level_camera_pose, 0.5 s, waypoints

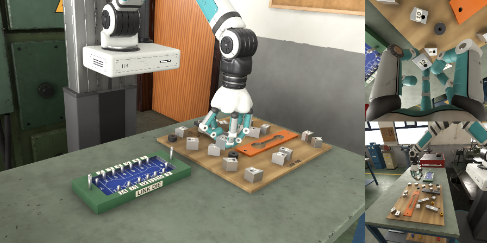R 140 358 792, 1 100 0, 62 0 -78, 25, tips 0 -38 147, 26 -8 108, 7 9 147, -7 9 146, -25 -9 108. Base. Camera 457, 2 36 93, 100 -6 0
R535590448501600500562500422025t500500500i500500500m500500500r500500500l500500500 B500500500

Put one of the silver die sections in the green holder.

R492591427500600500571500429010t500510497m496493496r504493496
